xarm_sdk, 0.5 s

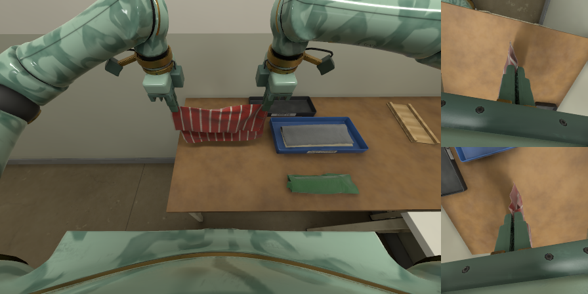R 463 -129 254, 9 -1 -100, -100 -1 -9, 3. L 459 133 253, 8 1 -100, 100 0 8, 2. Base. Head 0 58. Camera 140 0 546, 53 0 -85, 0 -100 0
right.set_servo_cartesian([462.6, -128.9, 253.9, -175.1, -0.6, -89.2])
right.set_gripper_position(20)
left.set_servo_cartesian([459.4, 132.5, 252.9, 175.6, -0.4, 90.1])
left.set_gripper_position(19)
base.move(0.0, 0.0, 0.0)
head.move(0.1, 58.0)

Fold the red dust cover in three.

right.set_gripper_position(22)
left.set_gripper_position(21)
head.move(0.2, 58.0)
